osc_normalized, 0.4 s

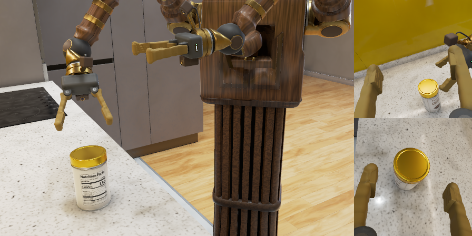R 586 -342 182, 63 37 -68, 50 -87 0, 100. L 554 -193 343, 60 -80 -5, -80 -60 0, 100. Camera 1283 89 467, -90 -26 -34, -27 96 -3

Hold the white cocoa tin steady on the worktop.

[0.001, 0.001, 0.004, 0.000, 0.000, 0.000, -1.00, -0.001, 0.003, -0.144, 0.000, 0.000, 0.000, -1.00]
